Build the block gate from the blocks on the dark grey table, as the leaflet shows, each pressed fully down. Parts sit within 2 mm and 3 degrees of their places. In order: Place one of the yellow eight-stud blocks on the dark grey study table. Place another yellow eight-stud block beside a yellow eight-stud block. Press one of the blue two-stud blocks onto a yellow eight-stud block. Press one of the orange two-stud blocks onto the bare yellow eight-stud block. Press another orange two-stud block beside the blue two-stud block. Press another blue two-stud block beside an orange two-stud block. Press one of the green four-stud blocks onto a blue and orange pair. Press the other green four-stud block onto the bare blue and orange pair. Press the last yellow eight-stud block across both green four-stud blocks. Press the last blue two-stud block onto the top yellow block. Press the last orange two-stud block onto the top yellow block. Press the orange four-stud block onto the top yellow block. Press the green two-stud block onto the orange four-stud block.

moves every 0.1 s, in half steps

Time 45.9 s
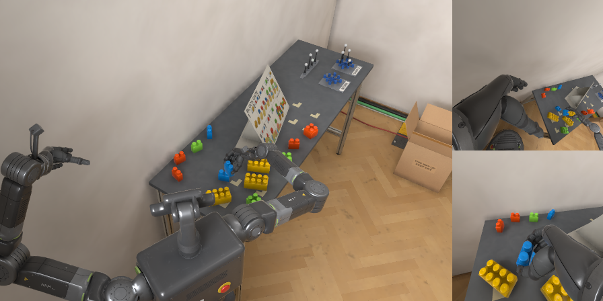C546 R506850557447582479461499592050t515513624i521578626m504579625r488572622l472574609e582807481 L386728460568558545569470434096t515512623i521394624m504394625r487393622l472396602e346761390

R562490500498534499500e526520449
R566492501498536499500i499487498e523524444
R568498502500538500500
R565506503501538498500
R561516506501538498500
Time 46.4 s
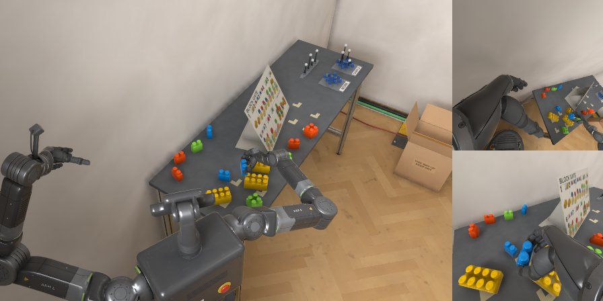C546 R524850559443582497494499600050t515513624i521578626m504579625r488572622l472574609e587813466 L386728460568558545569470434096t515512623i521394624m504394625r487393622l472396602e346761390

R558522508500538500500
R550532507500534500500
R542542507500528500500
R524542504500516500500
R508536500
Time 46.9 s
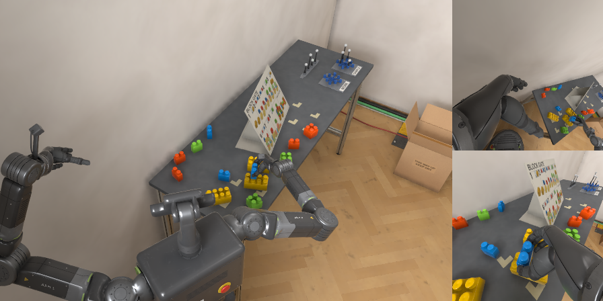C546 R534860561444582511517499598050t515513624i521578626m504579625r488572622l472574609e587820458 L386728459568558545569470434096t515512623i521394624m504394625r487393622l472396602e346761390

R500520500501502498500
R498508499
hold
hold
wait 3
R496498501
